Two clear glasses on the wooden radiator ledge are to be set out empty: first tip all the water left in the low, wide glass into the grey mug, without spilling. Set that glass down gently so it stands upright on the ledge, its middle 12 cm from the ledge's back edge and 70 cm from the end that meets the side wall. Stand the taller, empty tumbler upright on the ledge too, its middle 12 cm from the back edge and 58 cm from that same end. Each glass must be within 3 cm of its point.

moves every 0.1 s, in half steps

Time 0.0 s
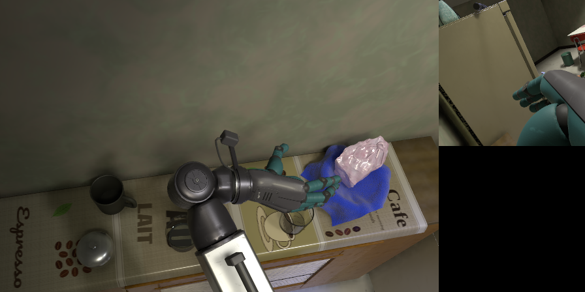C560 R549669332564537567575487435093t515490622i521603619m504605623r487605619l472601598e506665294

R497500501
Rt500498500i500502499
Rt500491498i500510495m500506497r500503499l500501500
Rt500482493i500520488m500512493r500507496l499506496
Rt500477486i500523483m500519487r500523486l498513490
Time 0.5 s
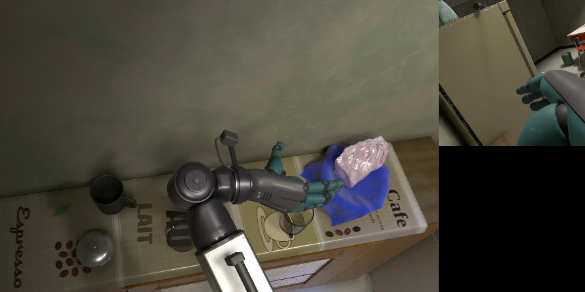C560 R549669332564537567575487435093t515478619i521617612m504613619r487610617l471605596e506665294

Rt499482486i500518484m500518485r500521485l497519482
Rt499489489m500512489r500516487l497517482
R499500502t500496494m500509492r500506493
Rr500505494
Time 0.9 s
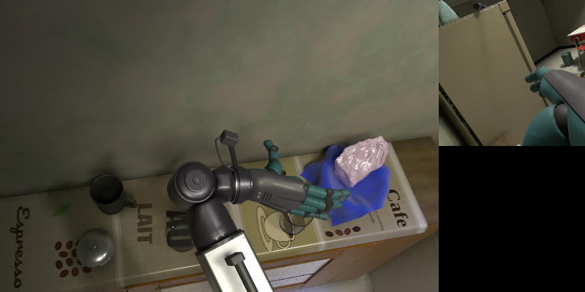C560 R549669332564537567575487435093t514463605i521631599m504630605r487630602l468623578e506665294

Ri500498501m500502499r500501499l501500500
R496510500500496500500t500503502i500495505m500495505r500493506l502496505
R489524499498492499500t500507505i500491508m500491508r500488510l503493509
R479542497496484498500t500509508i500490509m500489509r500487510l503491510
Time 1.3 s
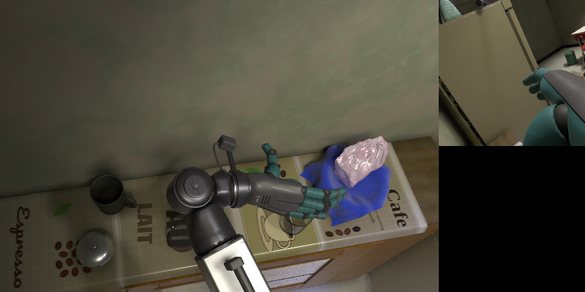C560 R548673332562538569578487438093t515467608i521624605m504625610r487623608l470619583e506667293

R471558495496476500500t500511509i500489509m500489509r500494504l502492509
R465570490493470501500t500511507i500494504m500495504r500495504l501497503
R457580488493468501500t500505503i500494504m500495503r500497503l500497503
R454582485492466503500t500502501m500497502l500497503
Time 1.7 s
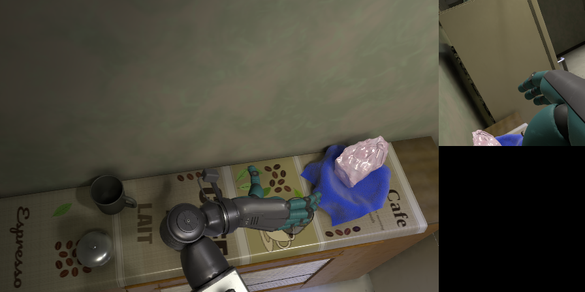C560 R539688331545541579589485457093t515478617i521615612m504617616r487616613l471613590e504679282

R450584483491464505500t500500499i500497502r500498501
R448580478491464505500t500502500m500499501
R445578476491466505500t500501500m500499500
R446576474491466505500t500508503i500495502m500497501
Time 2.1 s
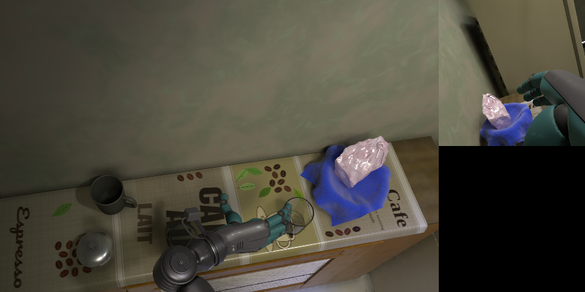C560 R527705326523547585597485481093t515479616i521613613m504614617r487615614l471610592e503691268

R445576472490466506500t500501500i500500501m500500499
R444572469492466507500t500505502i500498501m500499501
R442570468492466507500t500498499i500502499m500502499
R440570467489468508500m500501500
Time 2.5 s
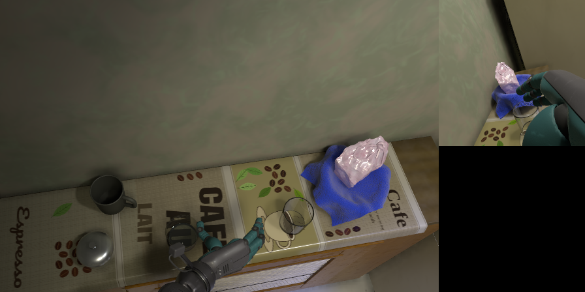C560 R515721320500552586599490506093t515483618i521612614m504614617r487615614l471610592e503701256

R442570468489468508500
R441572470491470509500
R442572473491472509500
R446570483492476507500
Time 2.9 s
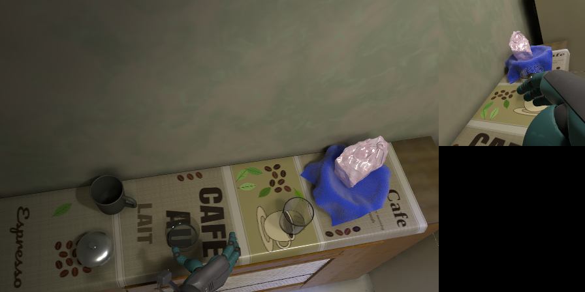C560 R501736314479556580596497527093t515481617i521613613m504615617r487615614l471610592e503710246

R455566497493480506500
R466554506494486504500
R481538513
R490522511
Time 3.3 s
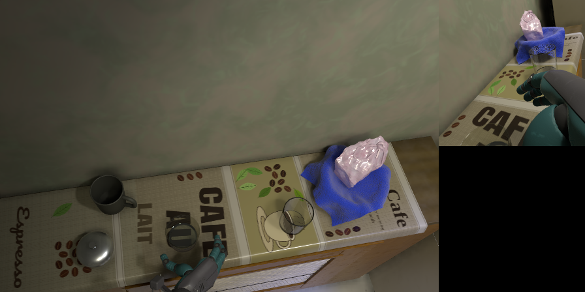C560 R495746315472557577594500535093t515481617i521613613m504615617r487615614l471610592e501718246

R497510507
hold
hold
R499502502
R495512511
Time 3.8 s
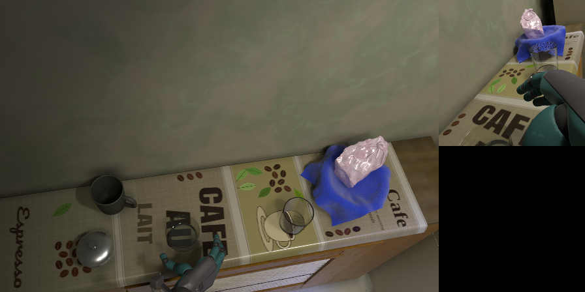C560 R495747315472558577594500535093t515481617i521613613m504615617r487615614l471610592e501718247

R491526524
R485540537
R481550544
R482552547499498502500
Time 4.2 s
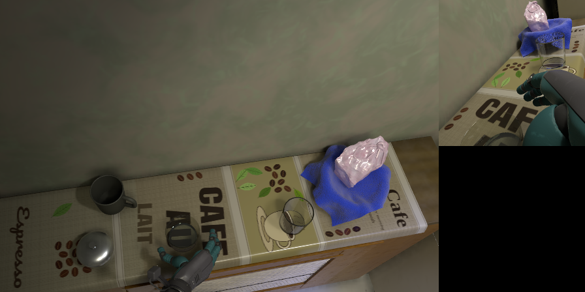C560 R492754322472557577594500535093t515481617i521613613m504615617r487615614l471610592e498725254

R484550543
R487540532500500500500
R490526522
R494514513
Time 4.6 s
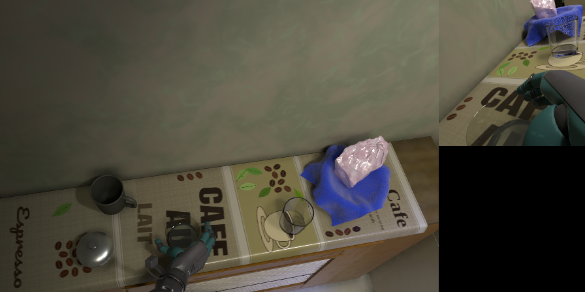C560 R490763329471557577594500535093t515481617i521613613m504615617r487615614l471610592e495732260

hold
hold
hold
Rt500503502i500497502m500497502r500497502l500497502
Rt500506504i500494504m500493504r500493504l500494505
